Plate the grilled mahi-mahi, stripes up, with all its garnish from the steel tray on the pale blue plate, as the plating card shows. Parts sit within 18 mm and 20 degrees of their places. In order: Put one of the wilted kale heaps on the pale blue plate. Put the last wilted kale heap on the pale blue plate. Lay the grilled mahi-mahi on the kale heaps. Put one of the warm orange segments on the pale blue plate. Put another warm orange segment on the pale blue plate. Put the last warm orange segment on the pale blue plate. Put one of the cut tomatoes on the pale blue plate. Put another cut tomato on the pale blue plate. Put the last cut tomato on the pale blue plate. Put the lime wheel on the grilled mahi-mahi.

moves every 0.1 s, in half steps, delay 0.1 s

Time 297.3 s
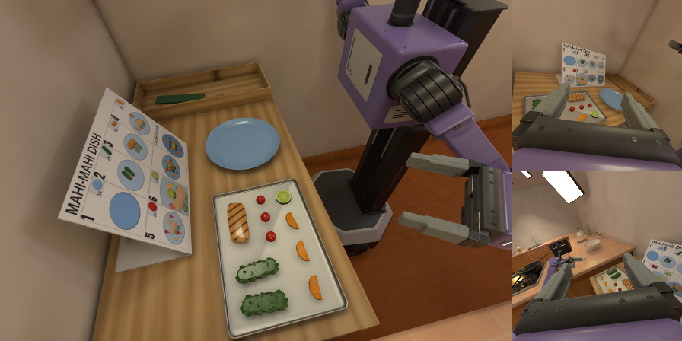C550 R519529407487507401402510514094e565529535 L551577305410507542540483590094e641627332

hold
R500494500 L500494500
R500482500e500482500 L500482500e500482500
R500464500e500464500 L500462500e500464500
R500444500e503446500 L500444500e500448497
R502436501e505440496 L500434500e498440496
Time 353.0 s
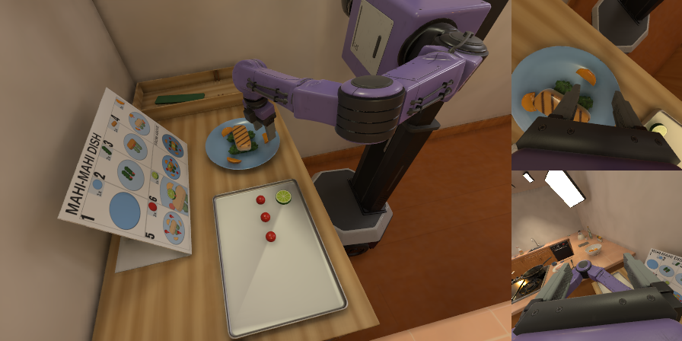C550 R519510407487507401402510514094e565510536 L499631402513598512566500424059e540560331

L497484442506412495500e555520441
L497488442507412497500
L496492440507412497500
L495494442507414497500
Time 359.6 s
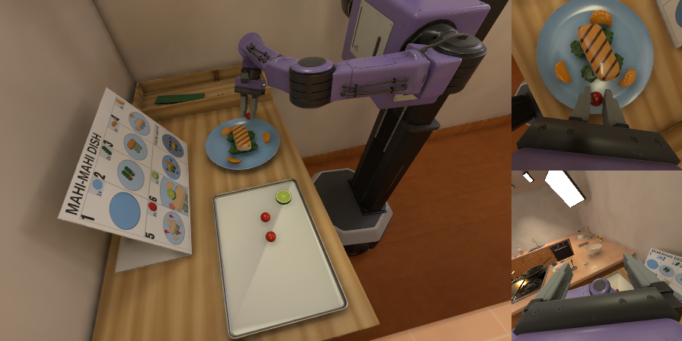C550 R519510407487507401402510514094e565510535 L485633426485592463408500539024e525570370

L501570498
L498562499e505546503
L500540500
L500522500
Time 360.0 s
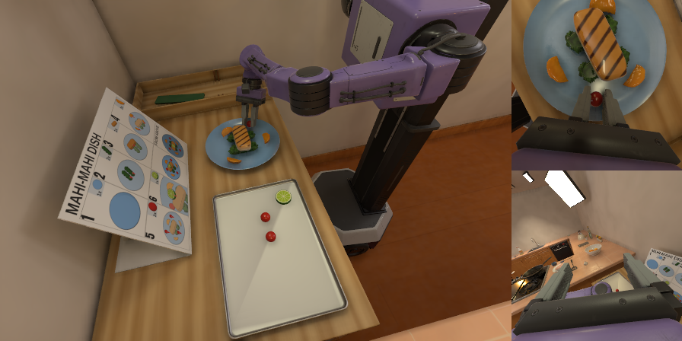C550 R518510407487507401402510514094e565510535 L484642426485592463408500540024e525575370

hold
hold
L500500500
hold
L500498500500500500520
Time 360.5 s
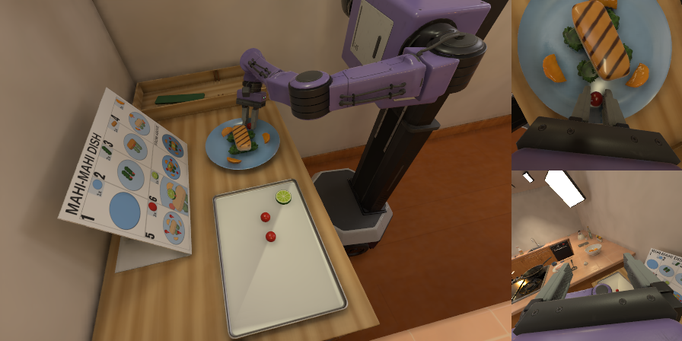C550 R519510407487507401402510514094e565509535 L484644426484592464408500540024e526578370

hold
hold
hold
L501496498
L502468494500502500500
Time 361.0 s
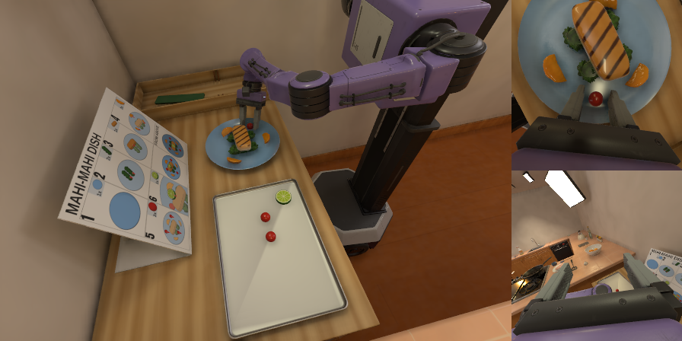C550 R519510407487507401402510514094e565510535 L484644426485592464408500540044e526578370

L503438482500506500500
L506420453500512500500
L510420421500520500500
L513436392500526500500
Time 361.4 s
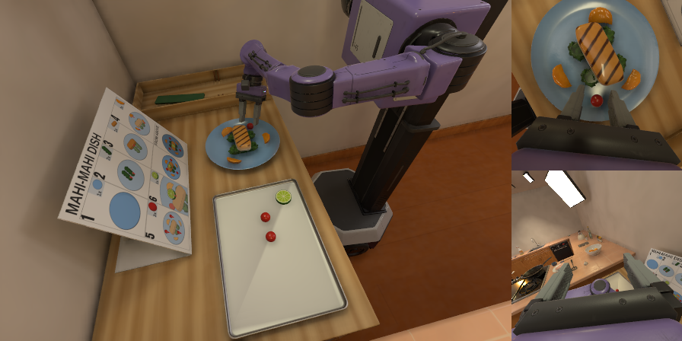C550 R518510407487507401402510514094e565510535 L485635422483592464410500543044e526573366

L517454372500532500500
L519472363498536499500
L519484359498538499500
L520492357498538499500
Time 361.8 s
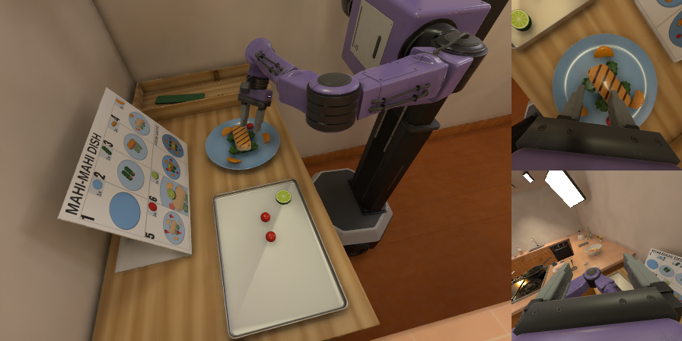C550 R519510407487507401402510514094e565510536 L487628403476592468419499558044e531567346

L522496359498538499500
L522500359498540499500
L521500360500540500500
L521500360500540500500
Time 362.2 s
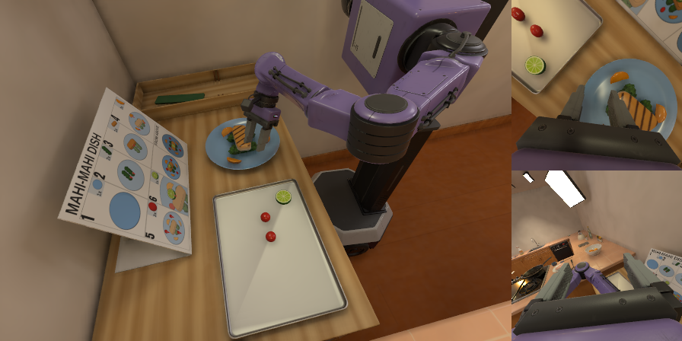C550 R519510407487507401402510514094e565510536 L490627380470592473433500574044e545565325

L521500360500540500500
L521502360499538502500
L521504360499538502500
L521508360499536502500
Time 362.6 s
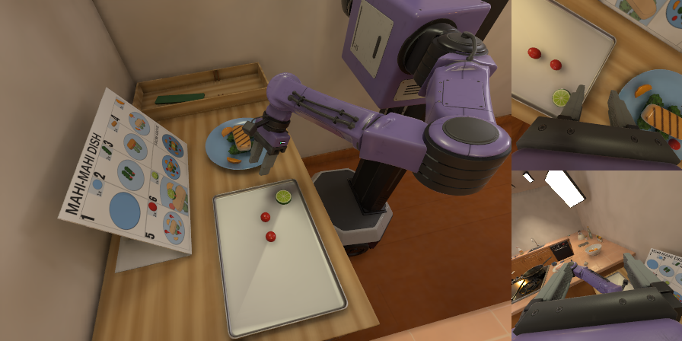C550 R519510407487507401402510514094e565510535 L493627358464591480451500587044e566566309

L521514363500532500500
L519526381500526500500
L515534403500520500500
L510530438500514500500
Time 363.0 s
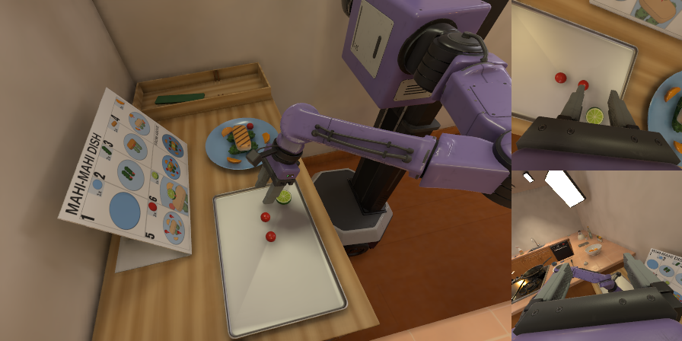C550 R519510407487507401402510514094e565510535 L496630338461591487467500594044e587568303

hold
hold
hold
hold
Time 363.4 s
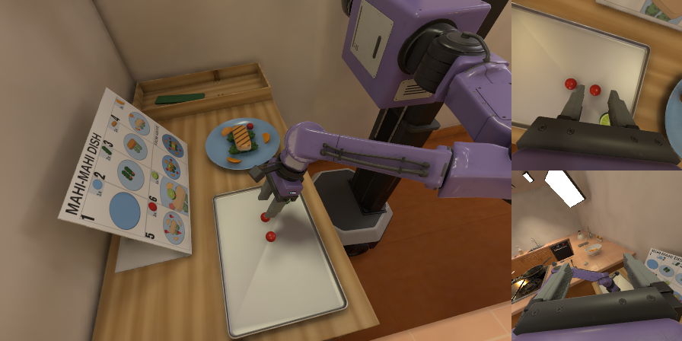C550 R519510407487507401402510514094e565510535 L497633332461591488471500596044e593568302

hold
L488530496499498502500
L479556492
L480572493
L486566495
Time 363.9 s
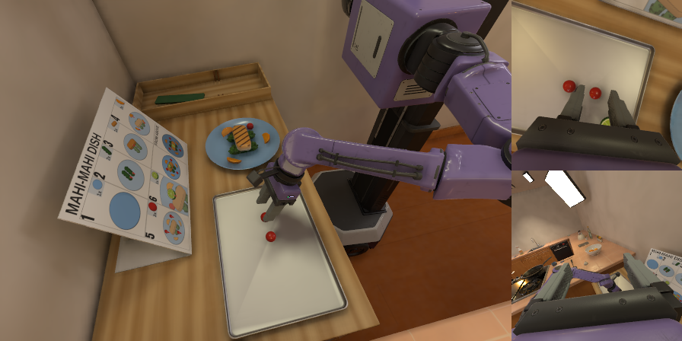C550 R519510407487507401402510514094e565509535 L495638331461591488470500596044e591569302

L494544498
hold
hold
L502502501
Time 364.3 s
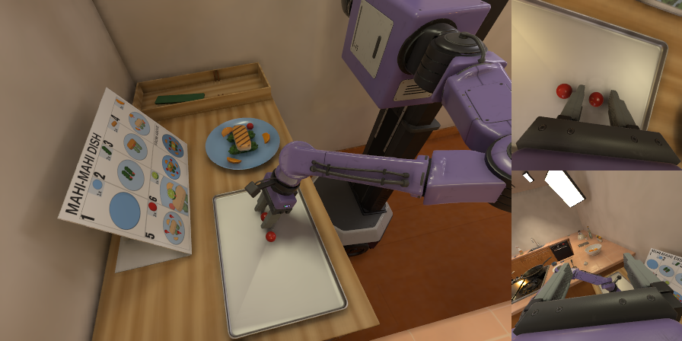C550 R519510407487507401402510514094e565509535 L494645331460591488470500596044e588570302

hold
hold
L500500500500500500478
hold
hold
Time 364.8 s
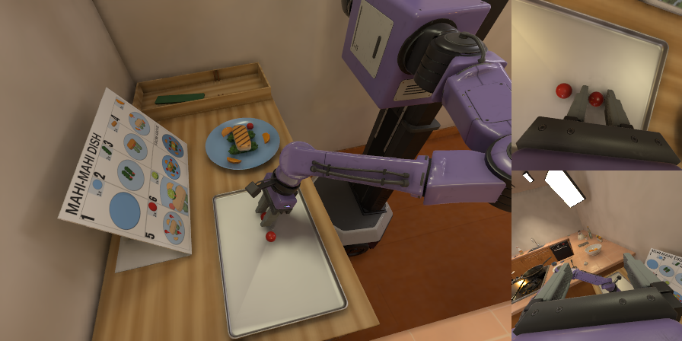C550 R519510407487507401402510514094e565509535 L494645331460591488470500596025e588570302

hold
L499484502
L497454508
L488428524500502500500
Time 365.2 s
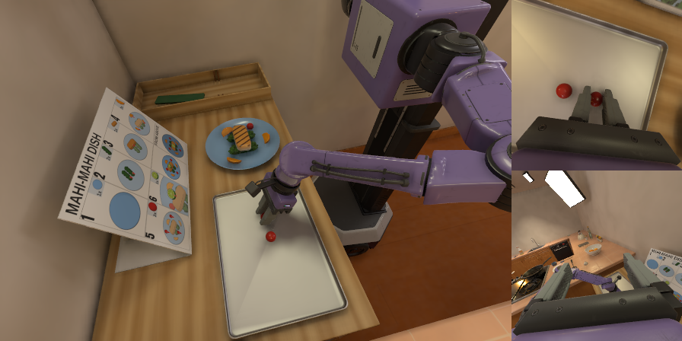C550 R518510407487507401402510514094e565510535 L494644331460591488470500596024e588570302

L472416549
L457422577500504500500e437490509
L445438598e410490519
L437458612500504500500e393492529
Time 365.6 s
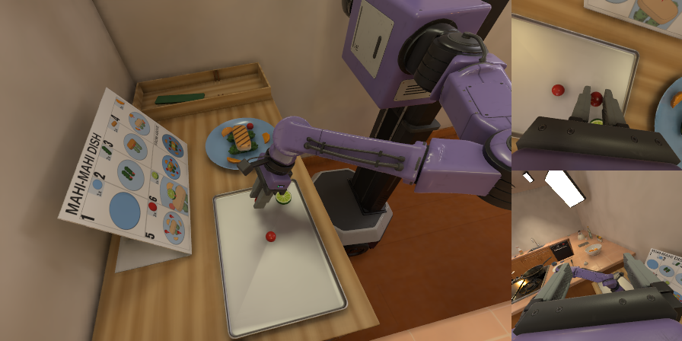C550 R519510407487507401402510514094e565510535 L490632339460591488472500596024e585568303

L434474617500504500500e386492539
L433486622500506500500
L433492622
L433496624500506500500
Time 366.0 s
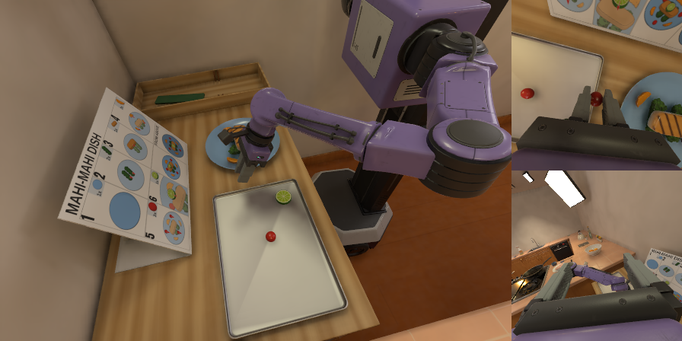C550 R519510407487507401402510514094e565509535 L479628357460591489474500597024e567567308

L432498623
L432500623499506502500
L433502622
L435504623500506503500
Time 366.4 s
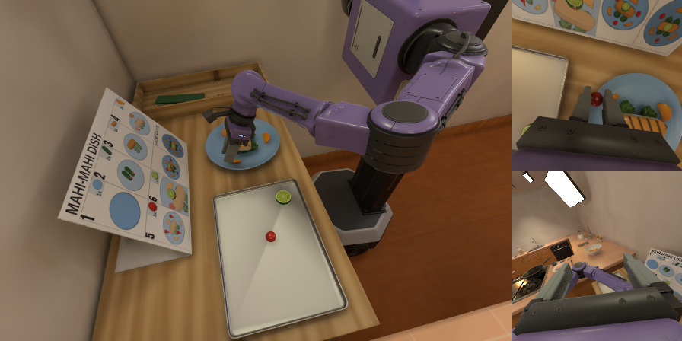C550 R519510407487507401402510514094e565509535 L468628376460591490476501597024e550566320

L435508623
L439516614502504501500
L446526597e444526593
L461528568
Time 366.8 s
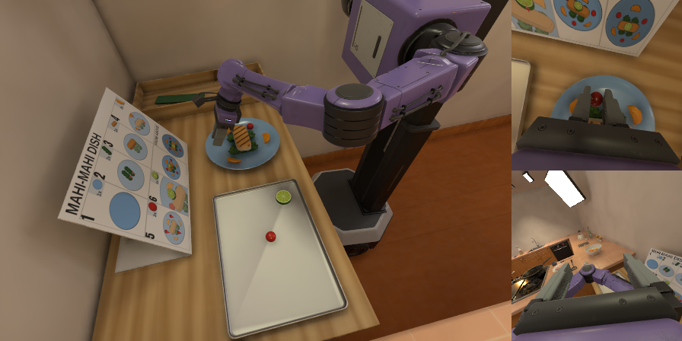C550 R519510407487507401402510514094e565509535 L458629395460591491479500598024e536566335

L477522540500502503500
hold
hold
L500500500
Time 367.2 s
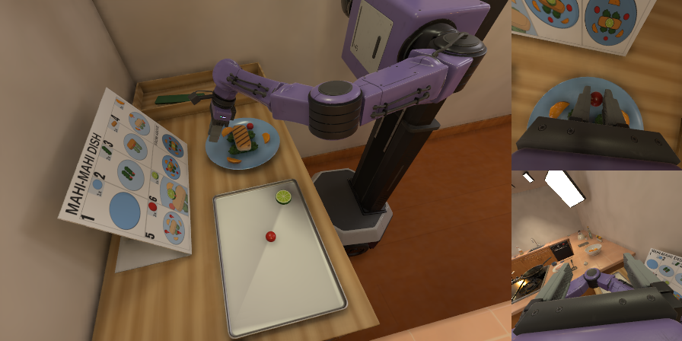C550 R518510407487507401402510514094e565510535 L455633402459591491479500598024e532570344

hold
hold
L500528500
L500556500
L500568500
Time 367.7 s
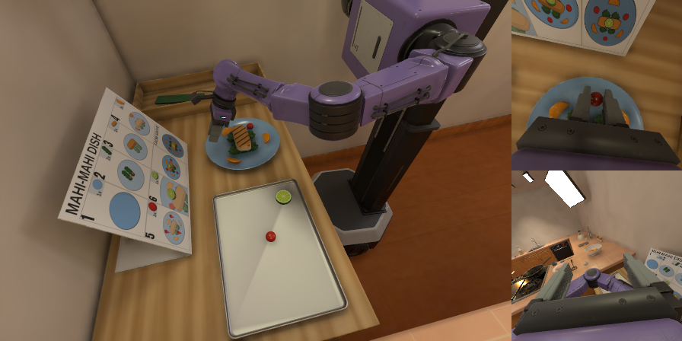C550 R519510407487507401402510514094e565510535 L454633402459591491479500598024e532570344

L500562500
L500540500
hold
L501508498
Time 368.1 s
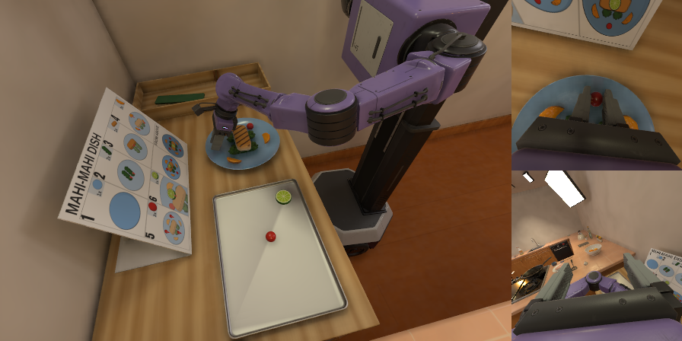C550 R518510407487507401402510514094e565510535 L454643402459591491479500598024e532575345

hold
hold
hold
L500500500500500497520
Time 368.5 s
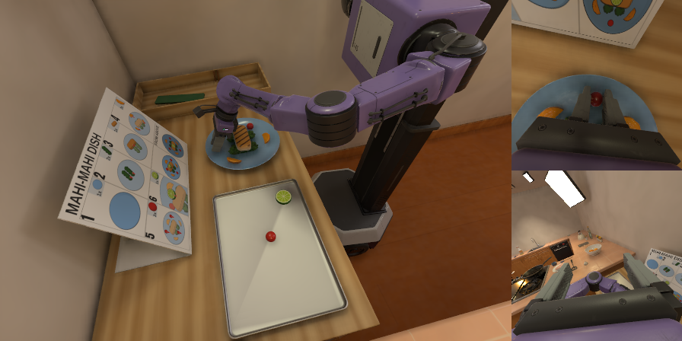C550 R519510407487507401402510514094e565510535 L455644402459591491480500598024e532575345

hold
hold
L500498500500500500500
L500494500
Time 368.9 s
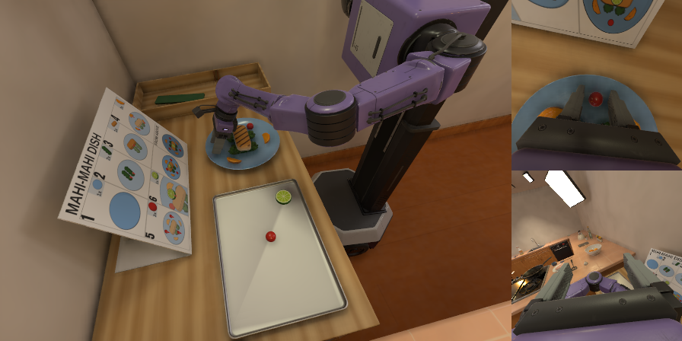C550 R519510407487507401402510514094e565510535 L454644401460591491479500598044e531575346

L503468495
L508440486
L522422459500498500500
L539420432501496498500
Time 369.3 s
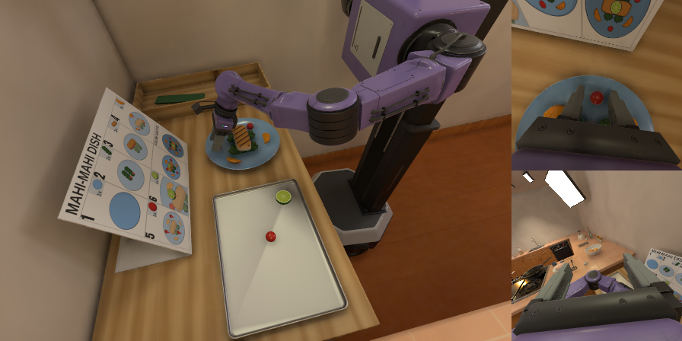C550 R518510407487507401402510514094e565510535 L455639400459591491479500598044e532573344

L553436405501494498500
L562454389501492498500
L567472378500492497500
L568484374500492497500
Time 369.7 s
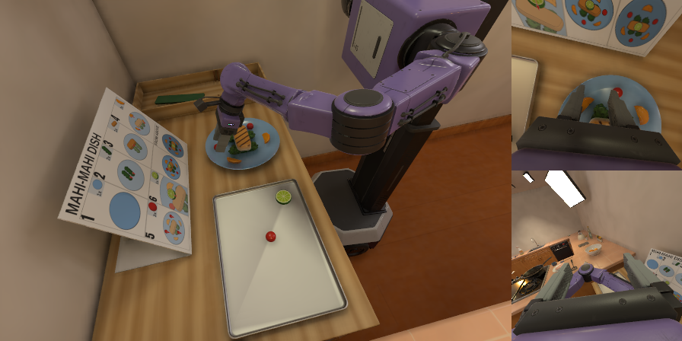C550 R519510407487507401402510514094e565510535 L463629386460591491477500597044e539567332

L570492373501492496500
L570498373501492496500
L570500373501492496500e606510423
L570502373500492497500e608512434
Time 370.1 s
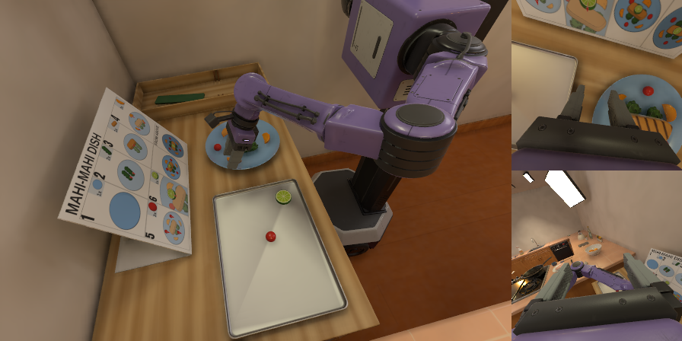C550 R519510407487507401402510514094e565510535 L473627366461592489473500596044e553565317

L570502373500490497500
L572502372500490497500
L570504373500492497500
L570506373500492497500
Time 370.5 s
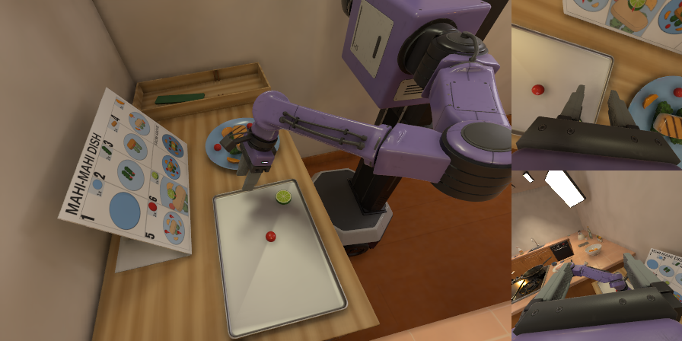C550 R519510407487507401402510514094e565509536 L484627346463592488468500595044e571567307

L569510375500492497500
L568516377
L559526392501494498500
L547534413
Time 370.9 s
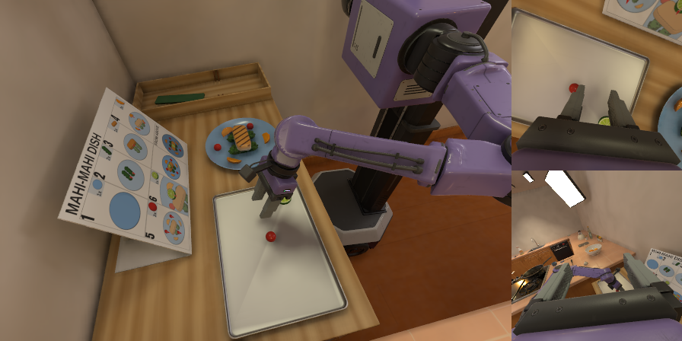C550 R519510407487507401402510514094e565509535 L495629327464592486465500594044e589568302

L531530446501496498500
hold
L505508489
L502502497
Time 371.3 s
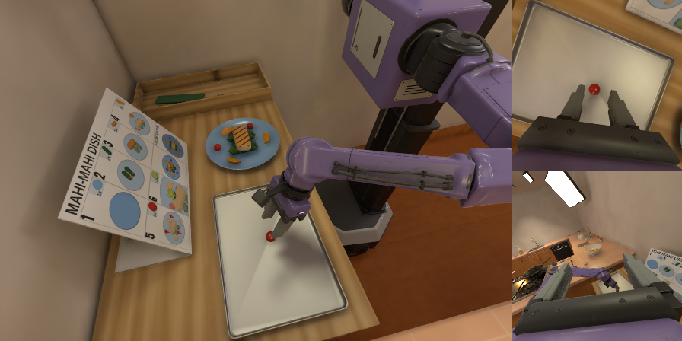C550 R519510407487507401402510514094e565509535 L500633318465593486463500593044e598569302

hold
hold
L491530496
L481558492499500502500
L481572492
